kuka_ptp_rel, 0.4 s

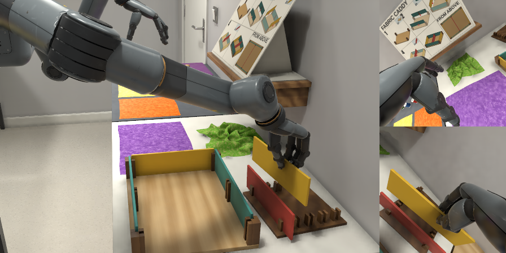R joints 46 66 -68 84 57 -28 32, 676 -349 981, 5 0 -100, 98 20 5, 0, tips 17 38 123, 24 55 125, 6 53 124, -13 51 122. L joints 13 18 -18 144 7 -115 30, 449 177 1182, 0 0 -100, -100 0 0, 96, tips 17 13 122, 29 -106 123, 6 -107 125, -18 -107 121. Torso joints 818. Base. Camera 231 -1085 1416, 25 89 -38, 96 -27 0

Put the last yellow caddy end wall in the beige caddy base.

R: PTP_REL {A1 -1.28, A2 7.70, A3 3.49, A4 2.55, A5 43.50, A6 -2.81, A7 -56.30}
R: GRIP(0.5)
R: SET_middle({middle_x 0.0, middle_y 1.1, middle_z 0.4})
L: PTP_REL {A1 0.02, A2 -0.01, A3 0.22, A4 -0.23, A5 0.17, A6 0.16, A7 -0.12}
